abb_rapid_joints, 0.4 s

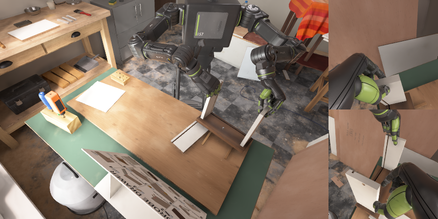R joints 80 31 -67 80 103 -72 -1, 518 -39 1064, -33 21 -92, 57 82 -1, 21, tips 15 22 124, 15 73 126, 6 43 73, -10 41 64, -22 40 58. L joints 80 28 -69 88 36 -96 113, 640 157 1065, 36 -25 -90, -56 -83 0, 1, tips 13 -35 123, 16 -58 126, 7 -45 63, -10 -42 56, -22 -42 51. Torso joints 446. Base. Camera 1116 -229 1594, -67 -1 -74, -3 100 1
T_ROB_R: MoveAbsJ [80.2,30.6,-66.8,80.4,102.6,-71.9,-1.1], vmax, fine, tool0;
T_ROB_R: g_MoveTo 21.4;
T_ROB_R: Set_thumb [15.2,21.9,123.9];
T_ROB_R: Set_index [15.0,73.2,125.6];
T_ROB_R: Set_middle [5.9,43.3,73.3];
T_ROB_R: Set_ring [-9.9,41.0,64.0];
T_ROB_R: Set_little [-22.0,39.7,57.8];
T_ROB_L: MoveAbsJ [79.9,28.1,-68.8,88.0,36.3,-96.3,112.7], vmax, fine, tool0;
T_ROB_L: g_MoveTo 1.1;
T_ROB_L: Set_thumb [12.7,-35.5,123.4];
T_ROB_L: Set_index [16.0,-57.8,125.7];
T_ROB_L: Set_middle [6.7,-45.3,62.8];
T_ROB_L: Set_ring [-10.4,-42.3,56.1];
T_ROB_L: Set_little [-22.0,-41.9,50.7];
Set_torso [445.5];
Set_base [0.0,0.0,0.0];

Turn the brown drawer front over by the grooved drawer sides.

T_ROB_R: MoveAbsJ [82.8,29.6,-65.5,77.0,104.0,-75.1,-2.0], vmax, fine, tool0;
T_ROB_R: g_MoveTo 21.1;
T_ROB_R: Set_thumb [15.2,21.0,124.3];
T_ROB_R: Set_index [15.0,72.4,125.5];
T_ROB_R: Set_middle [5.8,43.5,73.7];
T_ROB_R: Set_ring [-9.9,40.0,65.8];
T_ROB_R: Set_little [-20.9,39.6,59.0];
T_ROB_L: MoveAbsJ [79.9,28.1,-68.8,87.9,36.4,-96.4,112.6], vmax, fine, tool0;
T_ROB_L: g_MoveTo 0.0;
T_ROB_L: Set_thumb [21.9,-74.4,101.5];
T_ROB_L: Set_index [25.4,-15.2,98.7];
T_ROB_L: Set_middle [6.6,-44.5,63.5];
T_ROB_L: Set_ring [-10.6,-42.4,56.0];
T_ROB_L: Set_little [-21.5,-41.4,51.0];
Set_base [0.1,-0.2,0.0];
